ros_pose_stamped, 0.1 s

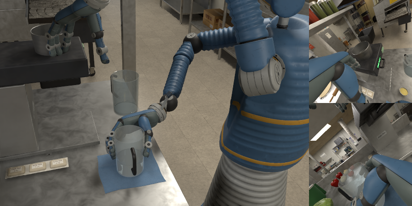R 433 508 100, -35 87 -34, 93 38 1, 105, tips 27 3 198, 36 134 199, 6 135 200, -22 135 194. L 606 517 477, 0 0 -100, -100 0 0, 154, tips 26 17 196, 37 -167 198, 7 -168 200, -22 -169 194. Camera -98 1353 923, 38 -77 -52, -89 -46 2
right_pose: {position: {x: 0.4333, y: 0.5083, z: 0.1001}, orientation: {x: -0.454, y: -0.680, z: -0.324, w: 0.476}}
right_gripper: {position: 0.1051}
right_thumb: {thumb_x: 0.0273, thumb_y: 0.0034, thumb_z: 0.1977}
right_index: {index_x: 0.0361, index_y: 0.1341, index_z: 0.1994}
right_middle: {middle_x: 0.0064, middle_y: 0.1347, middle_z: 0.1995}
right_ring: {ring_x: -0.0222, ring_y: 0.1352, ring_z: 0.1940}
left_pose: {position: {x: 0.6056, y: 0.5166, z: 0.4771}, orientation: {x: 0.707, y: -0.707, z: 0.000, w: 0.002}}
left_gripper: {position: 0.1536}
left_thumb: {thumb_x: 0.0265, thumb_y: 0.0174, thumb_z: 0.1964}
left_index: {index_x: 0.0370, index_y: -0.1671, index_z: 0.1985}
left_middle: {middle_x: 0.0071, middle_y: -0.1677, middle_z: 0.1995}
left_ring: {ring_x: -0.0220, ring_y: -0.1687, ring_z: 0.1936}

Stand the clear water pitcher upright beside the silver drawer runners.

right_pose: {position: {x: 0.4340, y: 0.5080, z: 0.0951}, orientation: {x: -0.455, y: -0.679, z: -0.324, w: 0.476}}
right_gripper: {position: 0.0907}
right_thumb: {thumb_x: 0.0302, thumb_y: 0.0323, thumb_z: 0.1977}
right_index: {index_x: 0.0361, index_y: 0.1178, index_z: 0.1984}
right_middle: {middle_x: 0.0076, middle_y: 0.1266, middle_z: 0.1983}
right_ring: {ring_x: -0.0213, ring_y: 0.1315, ring_z: 0.1937}
left_pose: {position: {x: 0.6054, y: 0.5164, z: 0.4773}, orientation: {x: 0.707, y: -0.707, z: 0.000, w: 0.001}}
